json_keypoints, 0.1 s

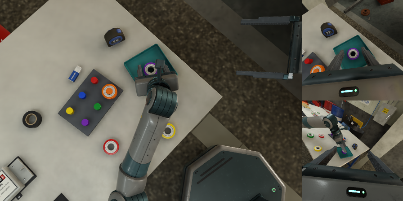R 571 -148 254, 66 68 -32, 75 -60 27, 128. L 724 56 54, 57 -27 -77, -43 -90 0, 72. Camera 494 216 921, 15 -10 -98, -57 -82 0
{"right": {"points": [491.9, -230.3, 292.0, 515.0, -104.0, 233.6, 626.5, -192.3, 274.3]}, "left": {"points": [654.5, 88.3, 146.7, 703.8, 14.3, 54.0, 743.3, 97.3, 54.2]}}

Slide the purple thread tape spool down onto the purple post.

{"right": {"points": [492.0, -230.2, 291.8, 515.1, -103.9, 233.4, 626.6, -192.2, 274.2]}, "left": {"points": [655.1, 88.3, 144.5, 704.4, 14.3, 51.7, 743.8, 97.2, 51.9]}}
